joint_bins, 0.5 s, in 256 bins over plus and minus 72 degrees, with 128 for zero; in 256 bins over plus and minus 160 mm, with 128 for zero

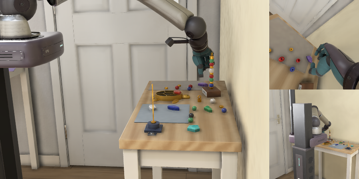R joints -39 74 -37 65 -86 -56 58, 631 320 43, 17 3 -99, 4 100 3, 17, tips 17 24 107, 17 70 108, 6 43 74, -10 40 66, -21 39 59. Torso joints 688. Base. Camera 628 -1136 386, -17 95 -26, 98 17 -4

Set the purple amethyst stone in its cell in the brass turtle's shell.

128 132 126 122 124 129 142 47 128 128 128 128 128 128 128 128 128 128 128 128 128 128 128 128 128 128 128
